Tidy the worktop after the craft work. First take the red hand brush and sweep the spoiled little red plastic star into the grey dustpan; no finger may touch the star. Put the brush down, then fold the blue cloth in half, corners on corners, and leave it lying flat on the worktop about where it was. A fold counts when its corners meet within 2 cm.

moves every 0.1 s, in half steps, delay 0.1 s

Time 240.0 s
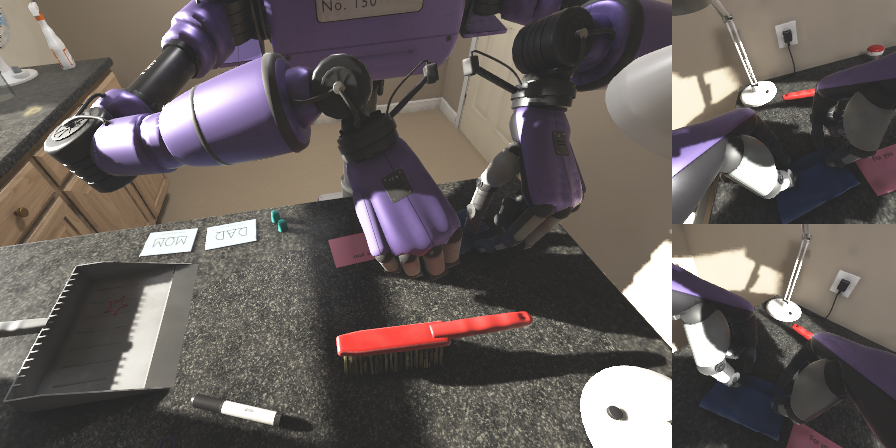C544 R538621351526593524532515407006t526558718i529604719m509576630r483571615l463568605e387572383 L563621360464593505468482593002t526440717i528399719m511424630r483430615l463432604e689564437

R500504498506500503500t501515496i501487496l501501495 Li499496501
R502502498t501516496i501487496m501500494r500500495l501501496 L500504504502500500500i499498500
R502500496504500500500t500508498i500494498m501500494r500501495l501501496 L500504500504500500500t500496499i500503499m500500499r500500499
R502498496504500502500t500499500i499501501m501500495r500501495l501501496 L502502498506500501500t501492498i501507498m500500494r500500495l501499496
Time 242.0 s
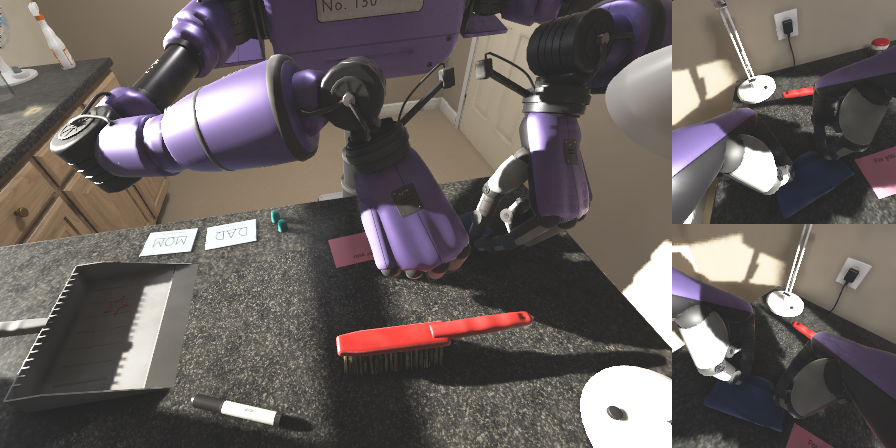C544 R538622349523592532532524408000t527570716i529593717m511579610r482575598l461573589e392571381 L563622358462592512468475591000t527431716i529407718m512422612r483426600l462427591e689563436

R499498510492500497500t499494501i498506502m500497511r500498507l501498504 L497500510492500497500t500508501i499491501m499502514r500502508l500502505
R499500510494500497500t499491502i498508502m500495514r501495512l502496512 L497500508494500497500t500508501i499490501l500501503
R499500510496500500500t500491501i499509501m499499514r500497513l501498507 L497500510496500498500i498491502m500500504r500500504l500500503
R499502508496500500500t500492501i499511501 L497500506498500500500t499504501i498491502m500500503l501500503
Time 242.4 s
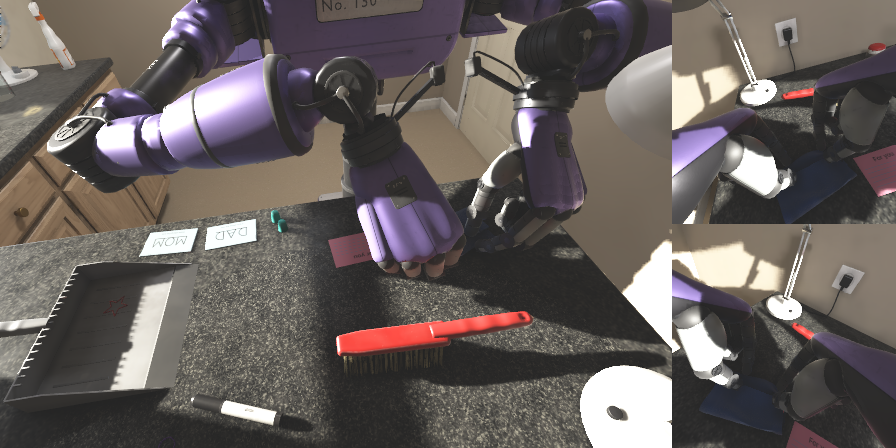C544 R538621350525593527532519407000t526563717i528597718m511575623r483570609l462569598e389572382 L563621360464593507468481593002t527440718i528399718m511424628r483429610l462431599e689564436

R499502506496500500500t500494501i499511502m500500504r500500504l500500503 Lt499500500r500500504l501500503
R497502508t500494500i498512502m500500503r500500502 Lt500498500i499493502r500500503
R497502508498500500500t500495500i498512502 Ll501501502
Ri498511502l501499502
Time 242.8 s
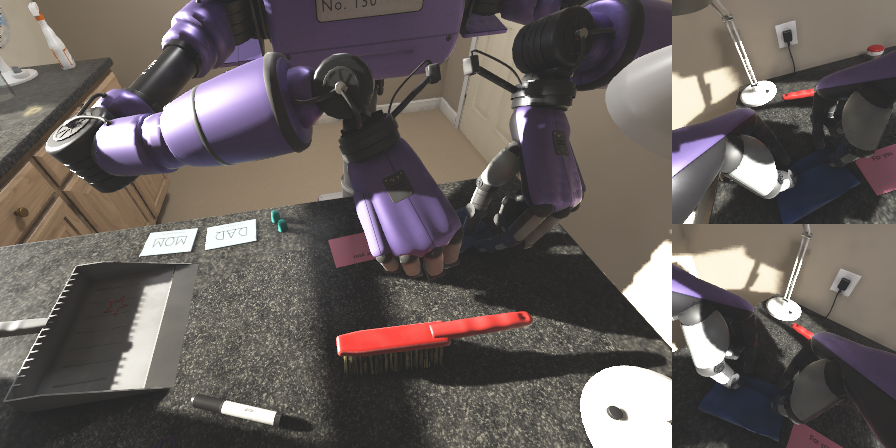C544 R537621352526594525532516407009t526555718i528605719m511576630r483570616l462569602e388572382 L562621360464593506468482593004t526441718i528397719m511424630r483429615l462431603e689564437

R500502502500500500500t500498500i497513502 L500502502t500503500i498489501
R500488504500500500500t500499500i497514502 L499488508498500498500t500507500i497485501
R496472514496500498500 L498472518494500497500i497484501
R489470539487498494500t500501500 L493468543484500496500i498492500
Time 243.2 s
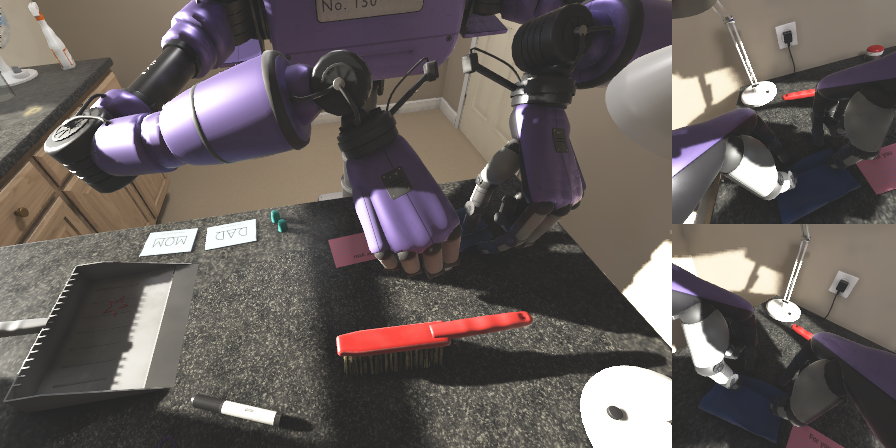C544 R537620352526594523532514406017t526553718i526616720m511576631r483570616l463568604e387572383 L563620361464593505467483593014t526445718i526386720m511424630r483429616l463431604e689563436

R481476564479496490500i500495499e458512517 L488476569475498493500i500504499e502500504
R479486576475498489500i501493499e451522523 L482488583471498491500i501507499e496506496
R480492570475498489500i501493499e457528523 L481494578471500491500m499500500e489514491
R486504551483496492500 L483506556481500492500i501503500e483518486
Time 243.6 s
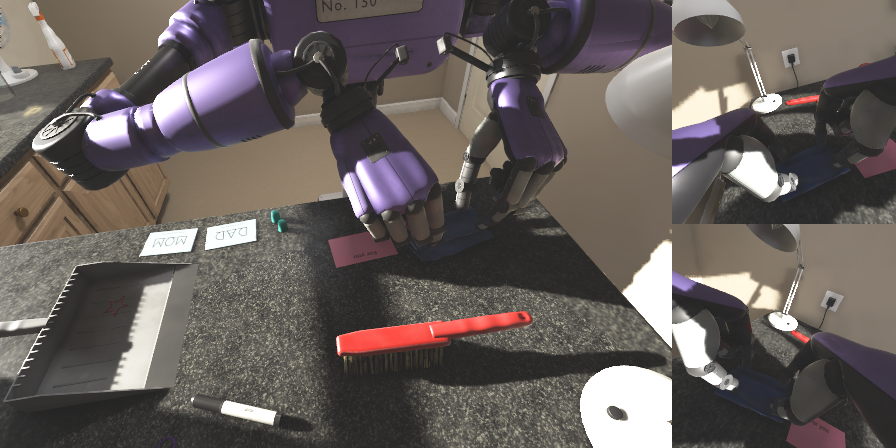C544 R534615363534594507533495406015t526554718i526613720m511576630r483570616l463568604e379573386 L561614373468594485465503594015t526447718i527387719m511424630r483429616l463431604e691562438

R492512533490496497500i501498500m499500500 L488512537491502493500
R498510516498498500500 L492512515499502494500i501501500m499500500
L495506506
Lm499500500
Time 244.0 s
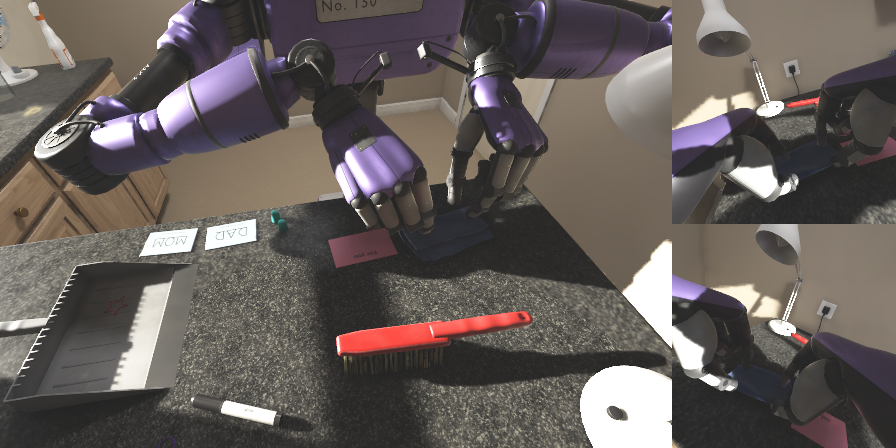C544 R532616368537593499533486407013t526554718i528611720m510576630r483570616l463568604e374578389 L559616378472593476465514593015t526447718i528389720m510424630r483429616l463431604e688565435

R500498502m499501500 Lm499500500
Li501500500m499500500
Ri501500500m499500500 Lm498500500
R500504504m499500500 L500506504502500502500i501500500
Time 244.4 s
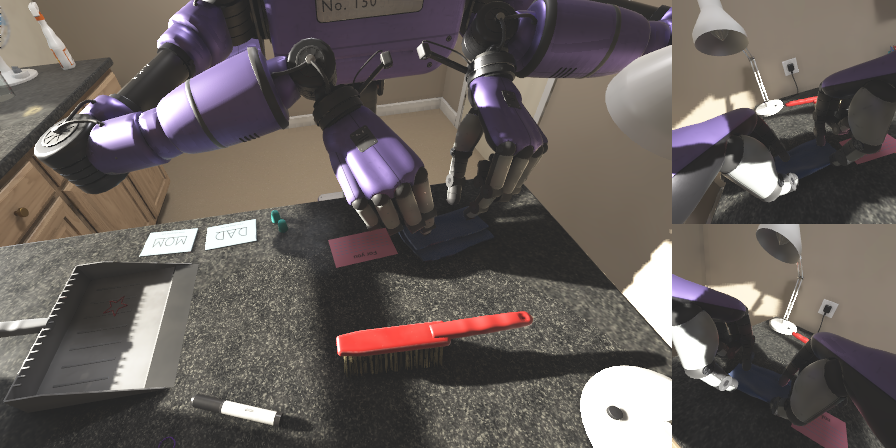C544 R532616369537593501534487407014t526554718i528611720m510576630r483570616l463568604e375578389 L559616379472593477466512593014t526447718i529389720m509424630r483429616l463431604e687565434

R499516506502500500500m498500500 L500518504504500502500i501500500m498500500
R499524506504500502500i501500500 L500524504504500502500m498500500
R500524504i501500500m498500500 L498522502
R500514504i502500500 L498514504i500499500m498500500
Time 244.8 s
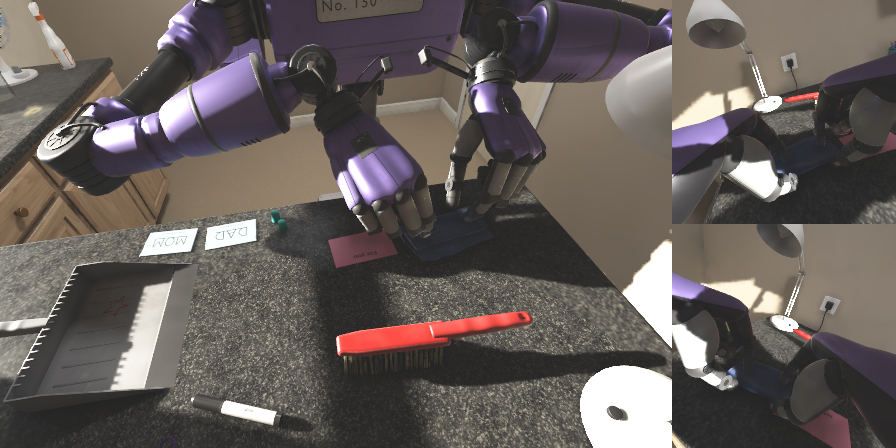C544 R532620369535593502534489407013t526554718i530610720m508576630r483570616l463568604e375579389 L559620379471594480466510594014t526447718i531390720m507424630r483429616l463431604e688567436

Rt500499500i500501500 L500506504500500500500i499499500m499500500
R502504500t500502500i498497499m501500499 L500504500t500497499i499501499m501500499r500500499
R503504494500502500500t500508498i498491497m502500495r500501496l501501497 L503504492500502500500t500491498i499508498m502500495r500500496l500500497
R503504492498504500500t501515496i500485495m502499494r500500495l501501495 L504504486500504500500t500484496i499514496m502501494r500500495l501499495
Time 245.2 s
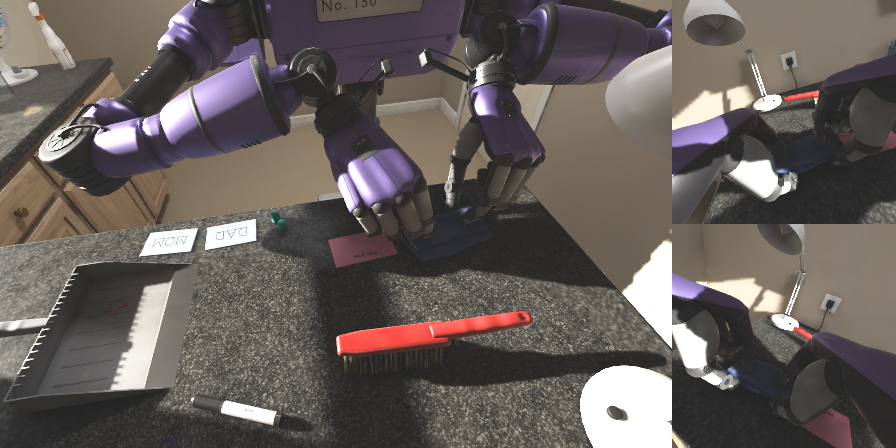C544 R532621369535593502534490406010t527556717i530608719m508576629r483570616l463568604e375580390 L559621379471594480466509594011t527444717i531392719m507423630r483429615l463432604e688568436

R505502491498504498500t500514496i500486496m501500494r500500495 L504500486500504500500t500485496i500513496m502500494r500500495
R505498493498504498500m501500494r500500495l501501496 L505498489498504500500t500490497i500509497m501500494r500500495l501499496
R503496492498504500500t499500500i499500500m501500495r500501495l501501496 L505496489498504500500m501500495r500499495l501499496e515496514
R503496492498504500500t499496502i499504502m501500495r500501495l501501496 L506498487498504500500t500495499i499504499m501500495r500499495l501499496e511494511
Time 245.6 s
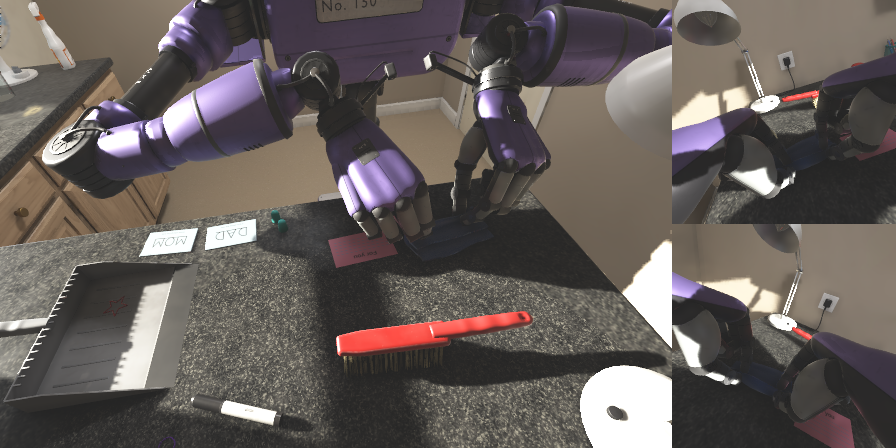C544 R533621367536593501531489406000t528567714i530596716m510576621r483570609l463570597e376581389 L560622376471594481469509595000t527432714i531403716m510424621r483430608l463430597e690568438

R503498490500504500500t499497501i498503501m501500495r500501495l500501496 L504498486t501493498i500506499m501500495r500499495l500499496
R503498490500504500500t500500501i499500501m501500495r500501495l500501496 L503496488498504502500t501492498i500507498m501500495r499499495l500499496
R503498492498504500500m500501495r499501495l500501496 L503496488498504502500t501491498i500507498m501500495r499499495l500499496
R503498494498504500500m500501495r499501496l500501497 L505498489i500507498m500499495r499499496l500499497
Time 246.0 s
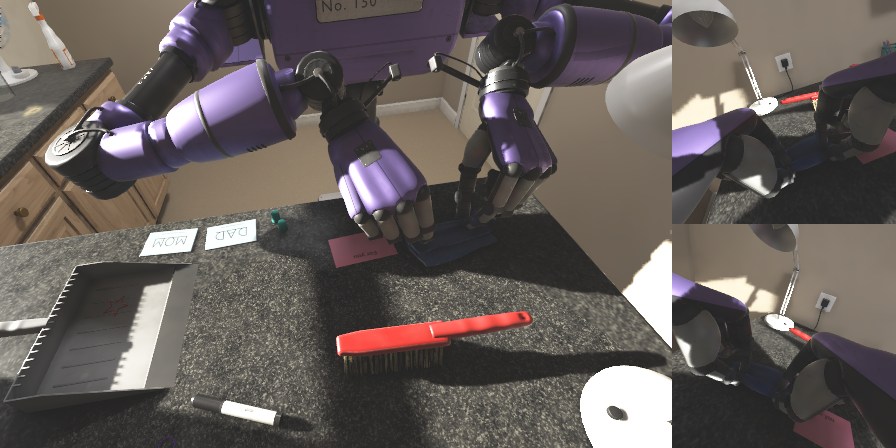C544 R534621364536593500528489405000t527565716i529598717m512577615r483571602l462572592e377581389 L561621372470594482472510596000t527432715i530404716m511423615r483428602l462429592e692566440

R503498494500504500500t500502500i500499500m500501496r499502497l500502498e509496495 L503498488500504502500t501490497i501508498r500498497l500498498
R500498496t500503499i500498500m500501498l500501499e506494497 L501498492m500498497r500497498
R502498500500502502500t500503499r500503499e504500498 Lt501491498i501507498
Rr500503499 Lt501489497i501509497r499498499
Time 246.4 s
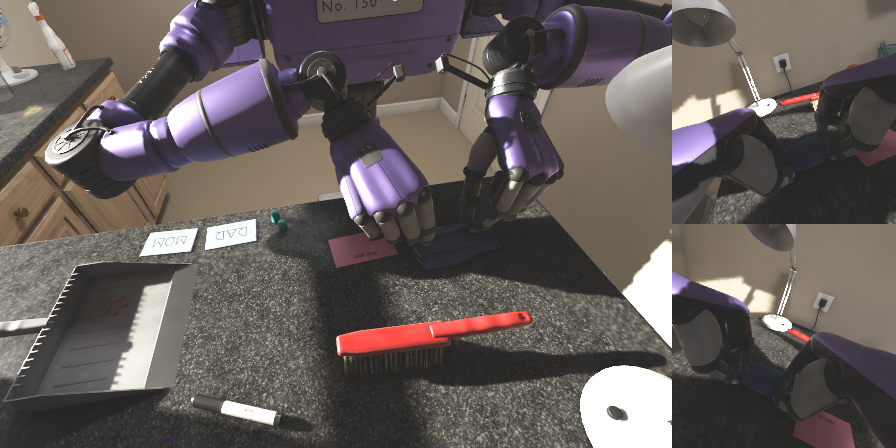C544 R534621362536593499526489404000t527567716i529596718m512578610r482573599l461573589e378580388 L562621370469594483475509596000t527432715i529404717m512421610r483426598l462426589e694566442

R500498502500500500500t500502500 Lt501494499i500504499r499498499l500500499
Lt500498500i499501500
L500500502i500501500
Rt500502500i500498500 Li500502500
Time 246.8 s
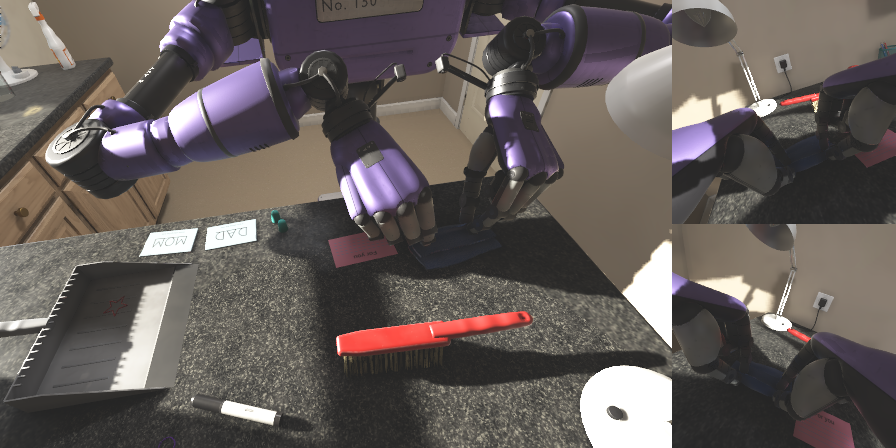C544 R534621362536593499526489404000t527568716i529597718m512578610r483575598l461573589e379580388 L562621370469593483474509596000t526432716i528403718m512421609r482424598l461426588e694566442

Lt501497499
Rt500503499i500497499 Li500503499
Ri500496499 Lt501496499
hold
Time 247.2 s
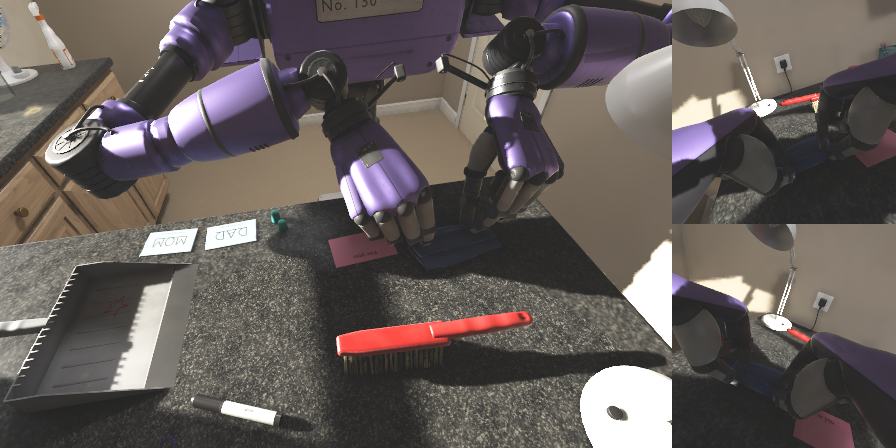C544 R534621362536593499526489404000t527568716i529596718m512578610r483575598l461573589e379580388 L562621370469593482474509596000t526432716i528403718m512421609r482424598l461426588e694566442

R502492500504500500500 L500492500502500500500
R505480494510500503500t500504499 L501478494508500501500
R507466489511498505500t500505499i500496499 L502466486512500503500t501495499i501504499l501501501
R508458485511498505500t500507498i501494498 L502458480512500503500
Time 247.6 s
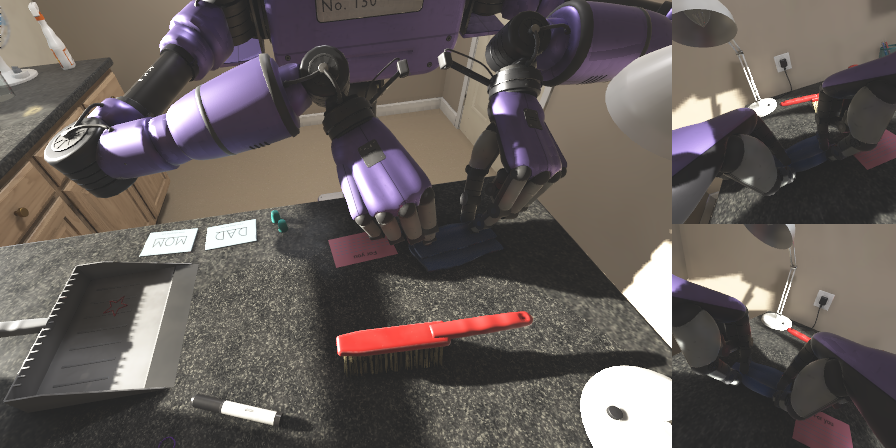C544 R535619362535594503526494404000t527567716i529596718m512578610r483575598l461573589e380579387 L562619369468594486474506596000t526432716i528403718m512421609r482424598l461426588e694565442

R508456479512500503500t500509498i501492498 L503456478510500503500t501494498i501506499
R509456471508500501500t501511497i502490497 L505454472508500503500t501492497i501508498l501500500e495474491
R510462467506500501500t501513496i502488496 L508462467506500503500t501490497i501510497
R510468467504500500500t501515495i502486495 L508470467504500502500t501487496i501511496
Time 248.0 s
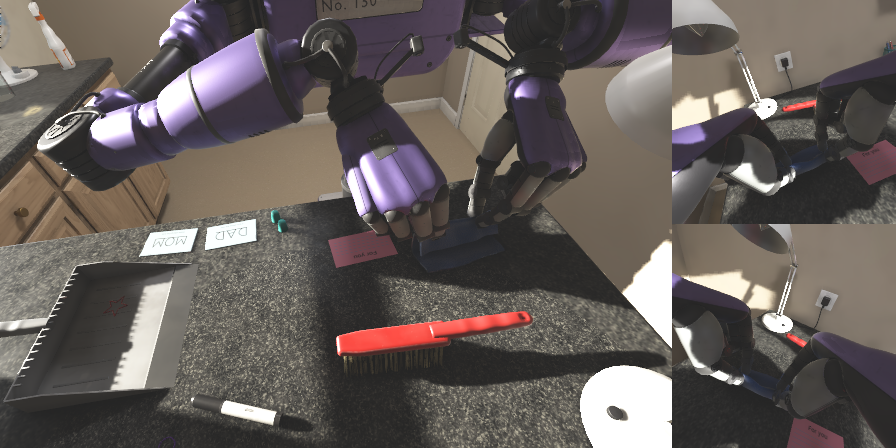C544 R536610357533594511527502404000t527568717i529595718m512578610r483575598l461573589e384572384 L563610364466594493474498597000t526432716i529404718m512421609r482424598l461427589e694558440

R507480477t501513496i502488496 L507480477t502485496i502513496
R503492490t501511497i502490497m500501499r499501499 L503490490498500500500t502488497i502510497
R500496502t501513496i502488496 Lt502486496i502512496
R500496504498502500500t501516495i502486495 L498498504t501487496
